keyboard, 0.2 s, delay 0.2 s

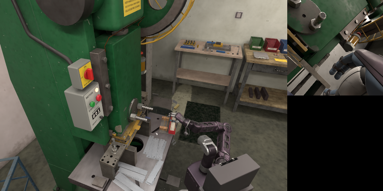R 197 945 1059, -75 45 49, -41 -89 19, 26, tips 12 20 104, 20 59 105, 5 59 105, -8 34 56, -18 33 50. Base. Camera 1866, 0 57 82, 100 0 0

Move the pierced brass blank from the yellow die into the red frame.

> a49 r5 s31 i3 j6
